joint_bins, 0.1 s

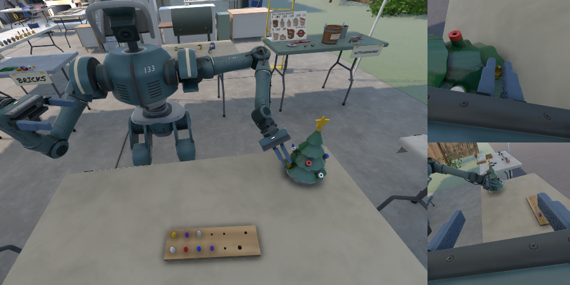R joints 40 29 8 116 -70 88 -25, 400 -155 370, 12 98 -14, 99 -12 3, 110. L joints 61 101 -86 115 -152 40 34, 427 554 88, 68 35 -64, -9 -83 -56, 12. Torso joints 313. Base. Camera 922 237 659, -75 6 -66, 11 99 -4

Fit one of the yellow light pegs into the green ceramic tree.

128 128 128 128 128 128 128 255 128 128 128 127 128 127 128 1 128 128 128 128
